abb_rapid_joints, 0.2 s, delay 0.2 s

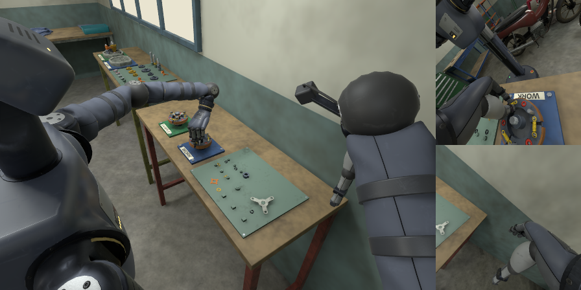R joints 100 60 -62 111 -101 99 -133, 505 -275 356, 0 0 -100, 100 0 0, 96, tips 15 -12 123, 21 106 124, 4 106 125, -13 107 122, -28 104 102. L joints 83 42 -95 49 117 -113 -142, 521 371 68, -6 -3 -100, 87 48 -7, 0, tips 15 -39 125, 16 -56 126, 6 -44 65, -10 -41 58, -22 -41 52. Torso joints 700. Base. Camera 131 -389 672, 45 67 -60, 83 -56 0
T_ROB_R: MoveAbsJ [100.0,59.7,-62.1,110.6,-100.9,98.6,-133.3], vmax, fine, tool0;
T_ROB_R: g_MoveTo 96.0;
T_ROB_R: Set_thumb [14.9,-12.0,123.1];
T_ROB_R: Set_index [21.1,105.6,124.2];
T_ROB_R: Set_middle [3.9,106.3,125.3];
T_ROB_R: Set_ring [-12.5,106.7,121.6];
T_ROB_R: Set_little [-28.1,104.4,102.2];
T_ROB_L: MoveAbsJ [83.5,42.1,-95.4,49.2,117.2,-112.6,-141.6], vmax, fine, tool0;
T_ROB_L: g_MoveTo 0.0;
T_ROB_L: Set_thumb [15.0,-38.8,125.2];
T_ROB_L: Set_index [15.9,-55.9,126.4];
T_ROB_L: Set_middle [6.3,-44.5,65.4];
T_ROB_L: Set_ring [-9.7,-41.2,57.6];
T_ROB_L: Set_little [-21.6,-40.9,52.5];
Set_torso [699.9];
Set_base [0.0,0.0,0.0];

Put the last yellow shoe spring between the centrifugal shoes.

T_ROB_R: MoveAbsJ [100.0,59.6,-62.1,110.6,-100.9,98.6,-133.3], vmax, fine, tool0;
T_ROB_L: MoveAbsJ [83.3,41.6,-95.3,48.6,117.2,-112.6,-141.6], vmax, fine, tool0;
T_ROB_L: Set_thumb [15.8,-49.2,122.1];
T_ROB_L: Set_index [17.2,-45.8,123.1];
T_ROB_L: Set_middle [6.3,-44.4,65.2];
T_ROB_L: Set_ring [-9.7,-41.3,57.3];
T_ROB_L: Set_little [-21.3,-41.0,52.5];
